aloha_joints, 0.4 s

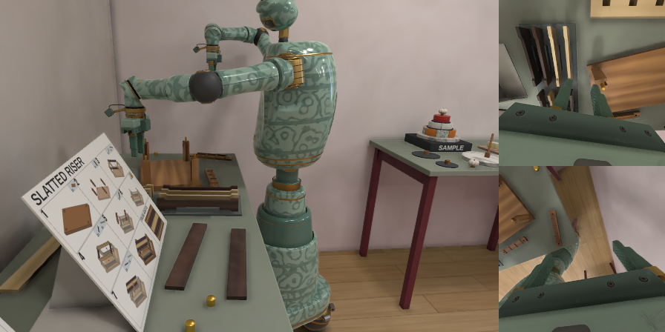R joints 166 63 -147 119 -96 107 -172, 362 -344 372, 0 -1 -100, -1 -100 1, 110. L joints 86 42 -88 77 116 -102 57, 553 284 159, 0 0 -100, -18 -98 0, 36. Torso joints 377. Base. Camera 181 1414 485, -1 -95 -31, -100 0 4
[1.496, 0.727, -1.528, 1.344, 2.019, -1.780, 0.995, 0.32, 2.902, 1.091, -2.557, 2.079, -1.670, 1.859, -3.008, 1.00, 0.377, 0.000, 0.000, 0.000]

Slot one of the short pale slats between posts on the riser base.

[1.435, 0.740, -1.503, 1.100, 1.976, -1.707, 0.934, 0.32, 2.902, 1.091, -2.557, 2.079, -1.670, 1.860, -3.008, 1.00, 0.377, 0.000, 0.000, 0.000]
